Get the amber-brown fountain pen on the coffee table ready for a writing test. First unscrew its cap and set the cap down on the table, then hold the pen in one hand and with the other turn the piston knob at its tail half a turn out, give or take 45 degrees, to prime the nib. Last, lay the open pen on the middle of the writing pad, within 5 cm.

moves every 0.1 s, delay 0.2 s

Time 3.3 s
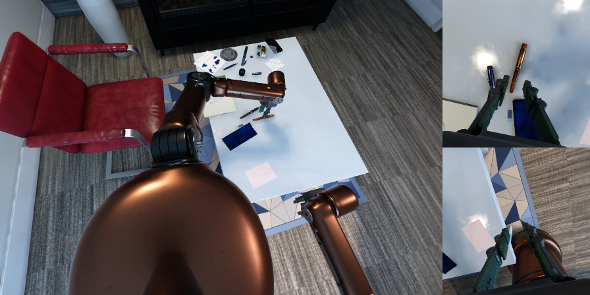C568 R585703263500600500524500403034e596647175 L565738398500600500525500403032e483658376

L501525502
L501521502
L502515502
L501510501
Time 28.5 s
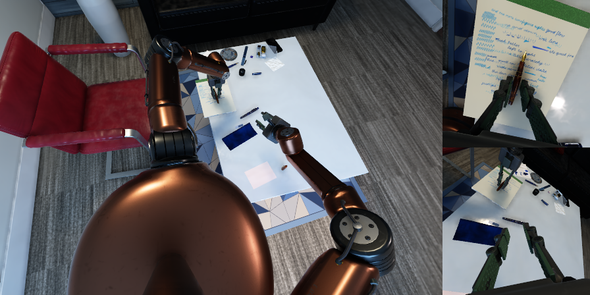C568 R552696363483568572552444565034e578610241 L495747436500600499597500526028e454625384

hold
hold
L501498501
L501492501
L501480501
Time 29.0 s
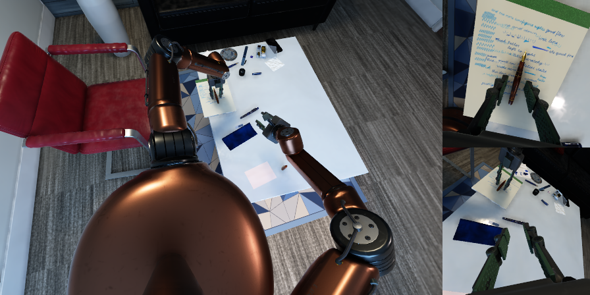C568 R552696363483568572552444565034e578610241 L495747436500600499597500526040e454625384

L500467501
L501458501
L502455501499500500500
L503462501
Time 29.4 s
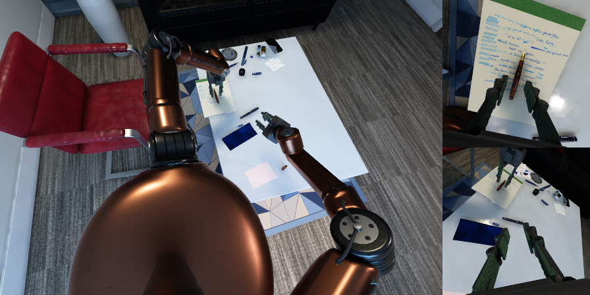C568 R552696363483568572552444565034e578610240 L495738436500600500596500526040e454613385

L504472501
L503485500499500500500
L503495501
hold
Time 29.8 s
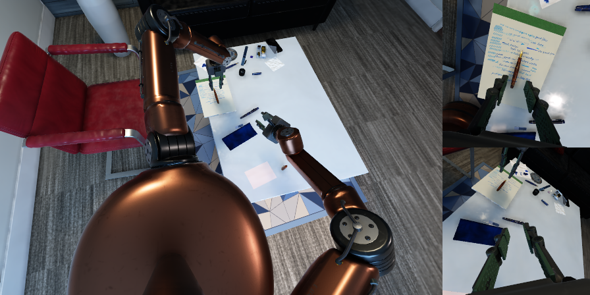C568 R552696363483568572552444565034e578610241 L496724436501600499596500526040e458599384

hold
hold
hold
hold
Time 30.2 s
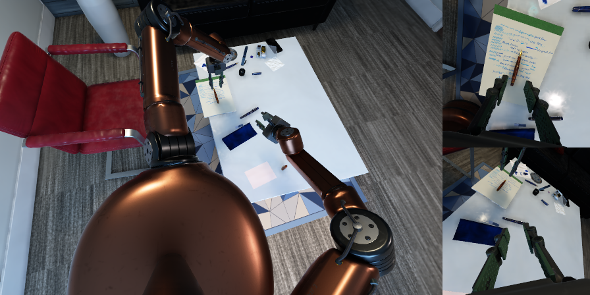C568 R552696363483568572552444565034e578610241 L496723436501600499596500526040e458598384

hold
L501502501
hold
L501502502
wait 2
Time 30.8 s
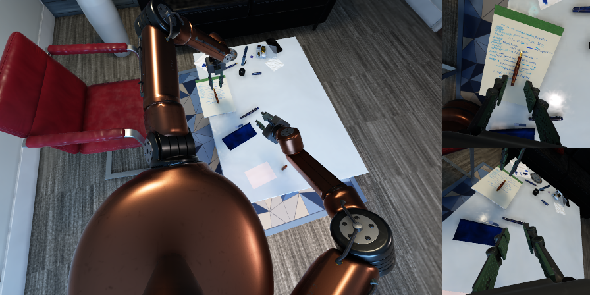C568 R552696363483568572552444565034e578610241 L495722436501600499596500526040e458598384

hold
hold
hold
hold
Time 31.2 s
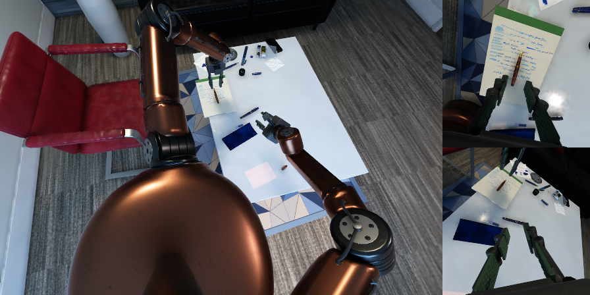C568 R552696363483568572552444565034e578610241 L495722436501600499596500526040e458598384

hold
hold
hold
hold
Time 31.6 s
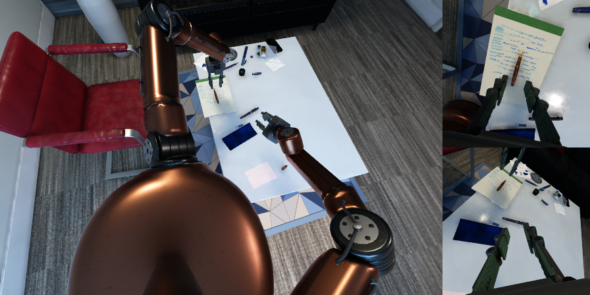C568 R552696363483568572552444565034e578610241 L495722436501600499596500526040e458598384

hold
hold
hold
hold
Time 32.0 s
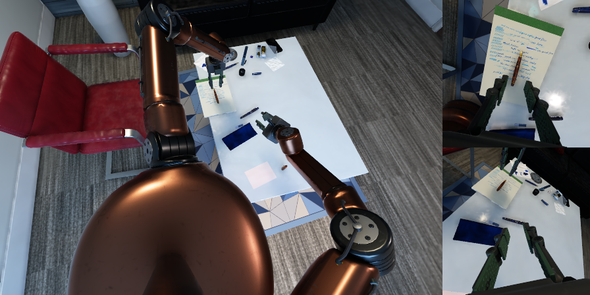C568 R552696363483568572552444565034e578610241 L495722436501600499596500526040e458598384

done
